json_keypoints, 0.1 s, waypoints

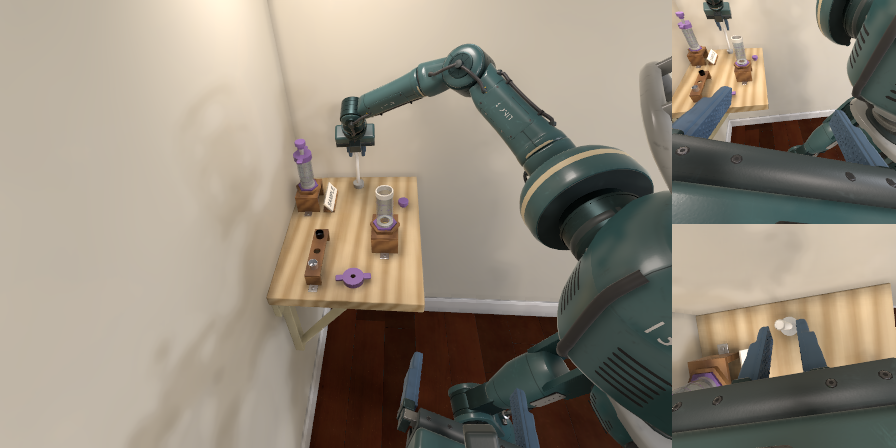R 384 -737 143, -4 -48 -88, -99 12 -1, 28. L 321 56 308, -31 -90 -30, -90 38 -20, 110. Base. Camera 440 232 751, 3 -73 -68, -99 5 -10
{"right": {"points": [389.3, -679.1, 248.1, 407.6, -739.6, 143.4, 360.2, -733.9, 142.7]}, "left": {"points": [358.2, 164.2, 343.9, 262.0, 80.7, 294.9, 379.6, 31.5, 320.3]}, "base": [0.0, 0.0, 0.000]}

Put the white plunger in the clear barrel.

{"right": {"points": [391.1, -680.5, 234.0, 409.4, -744.5, 131.4, 361.9, -739.3, 130.8]}, "left": {"points": [358.4, 164.1, 343.7, 262.2, 80.7, 294.6, 379.8, 31.4, 320.0]}, "base": [-0.1, -0.2, 0.000]}
